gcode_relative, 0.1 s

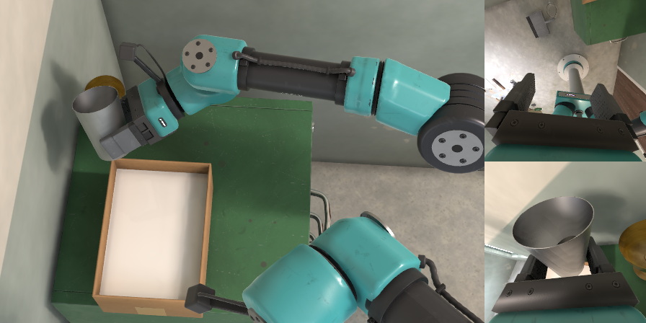R 950 41 215, 59 76 -27, 58 -64 -50, 63. L 563 244 396, 0 0 -100, 0 -100 0, 94. Camera 539 415 1285, 18 -36 -92, -89 -45 1

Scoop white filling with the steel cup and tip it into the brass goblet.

T1 G91 G1 X3.7 Y-1.7 Z1.3 A2.9 B1.5 C-3.4 S53.2
